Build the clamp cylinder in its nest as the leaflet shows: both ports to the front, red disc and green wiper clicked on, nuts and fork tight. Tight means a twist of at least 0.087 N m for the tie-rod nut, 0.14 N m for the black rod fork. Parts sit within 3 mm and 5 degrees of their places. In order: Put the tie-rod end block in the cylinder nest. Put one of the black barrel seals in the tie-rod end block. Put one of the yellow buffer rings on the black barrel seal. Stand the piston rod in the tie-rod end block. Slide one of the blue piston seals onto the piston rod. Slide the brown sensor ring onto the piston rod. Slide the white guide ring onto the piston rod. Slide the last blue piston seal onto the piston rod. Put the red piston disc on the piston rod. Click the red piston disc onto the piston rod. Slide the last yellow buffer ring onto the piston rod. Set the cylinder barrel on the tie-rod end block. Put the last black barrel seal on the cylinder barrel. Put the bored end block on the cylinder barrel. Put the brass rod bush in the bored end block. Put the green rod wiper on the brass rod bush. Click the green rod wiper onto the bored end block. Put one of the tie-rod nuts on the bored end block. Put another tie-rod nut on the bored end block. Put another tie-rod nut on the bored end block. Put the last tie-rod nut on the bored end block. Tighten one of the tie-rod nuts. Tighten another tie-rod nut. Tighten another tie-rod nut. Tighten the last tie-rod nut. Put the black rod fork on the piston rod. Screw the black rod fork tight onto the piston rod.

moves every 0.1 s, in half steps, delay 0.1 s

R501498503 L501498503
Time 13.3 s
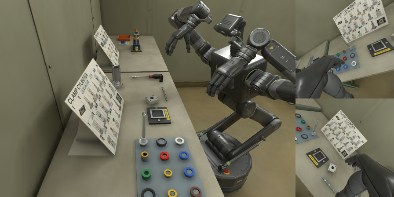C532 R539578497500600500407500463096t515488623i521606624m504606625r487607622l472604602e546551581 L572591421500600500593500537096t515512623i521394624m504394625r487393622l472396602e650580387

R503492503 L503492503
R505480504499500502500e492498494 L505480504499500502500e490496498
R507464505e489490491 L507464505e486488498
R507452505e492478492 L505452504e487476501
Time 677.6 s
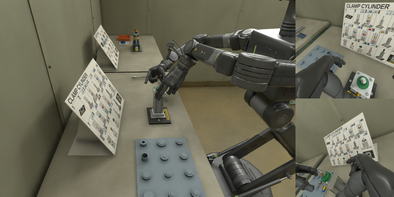C532 R510612475508534406400500492072t515488623i515605624m506544574r490540566l479539559e588585575 L517607443478590538559482579092t515506625i523399625m506399625r490460566l479461560e571551373

L498508488524524519500t500499500m500502500
L497508488523526518500t500496500m500502500
L499510487522526520500t500500499i500501500m500502500e532530440
L499510487522524520500t500496500i500503500m500503500l500500499
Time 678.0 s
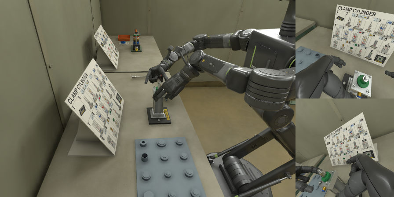C532 R510612475508534406400500492072t515488623i515605624m506544574r490540566l479539559e588585575 L516609441475579556574479563086t515502625i523402625m506401625r490460566l479461560e576557360

L498510488523524518500t500501500i500502500l499500500
L497508488523524518500l499500500
L498510488524524519500t500501500l500500501
L498512488524526521500t500495500i500502500m500502500l501500499
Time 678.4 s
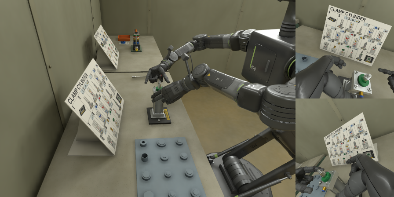C532 R510612475508534406400500492072t515488623i515605624m506544574r490540566l479539559e588585575 L516611440476566571586481547084t515503625i523404625m506404625r490460566l478461560e583564349

L498510490522526520500t500499500l501500500
L495510491522524520500t500496500i500502500m500503500
L494510493523524518500t500489501i500506501m500507500r500500497l500499498
L496510494524524519500t500498500i500501500m500501500r500500501l500499500
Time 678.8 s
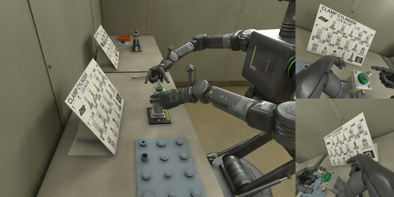C532 R510612475508534406400500492072t515488623i515605624m506544574r490540566l479539559e588585575 L515613439481551584595489528078t515499625i523406625m506406625r490460566l479461560e590573342

L496508498524524519500t500494500i500504500m500504500r500500499l500500499
L495508511519520517500t500505499i500498499m500498500r500500502l500500501
L495506526514516513500l500501501
L496502540509510508500
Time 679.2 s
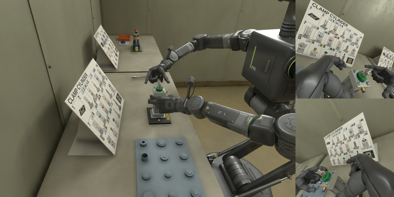C532 R510612475508534406400500492072t515488623i515605624m506544574r490540566l479539559e588585575 L514614440490537592599498512071t515495625i523409625m506409625r490460565l479461559e594581341

L496500544
L500498530
hold
hold
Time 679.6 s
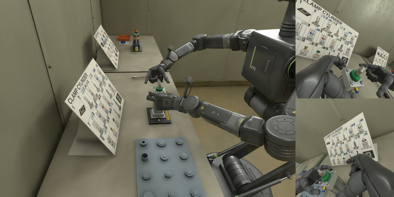C532 R510612475508534406400500492072t515488623i515605624m506544574r490540566l479539559e588585575 L513615447492534594600500508076t515498624i523407625m506408625r490460566l478461560e591587345

hold
hold
R504488500511500500500t500505502i500490502
R507478503522502499500t500511502e482406507
